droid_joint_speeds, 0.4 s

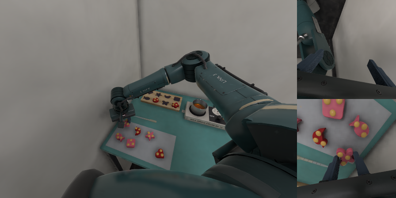R joints 89 23 -113 94 -101 66 80, 475 -81 848, 13 -2 -99, 9 100 0, 35. L joints -54 -2 16 81 -66 20 -156, 42 291 546, 58 -4 -81, 51 79 33, 110. Torso joints 408. Base. Head -27 43. Camera 104 -37 1342, 66 -33 -68, -45 -89 0

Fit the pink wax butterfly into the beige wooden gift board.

[0.09, 0.64, -0.03, 0.12, 0.09, -0.12, -1.20, 0.72, 0.00, 0.00, 0.00, 0.00, 0.00, 0.00, 0.00, 0.00, 0.000, 0.000, 0.000, 0.000, 0.00, 0.00]
